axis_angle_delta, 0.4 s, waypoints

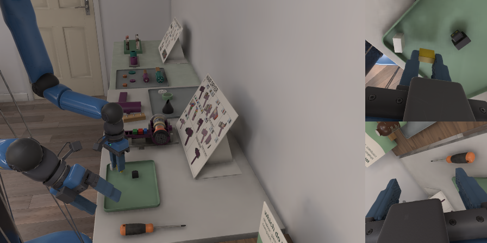R 486 -328 214, 68 13 -72, -73 21 -65, 94. L 431 38 51, 0 -1 -100, 77 -64 1, 25. Base. Camera 711 -944 802, -3 87 -49, 100 4 1

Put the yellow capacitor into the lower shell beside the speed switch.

right position: 0.0 0.0 0.0
left position: -0.1 6.9 5.1; rotation: 0.01 0.01 -1.00 12.1; gripper: 0.0
base: 0.0 0.0 0.0
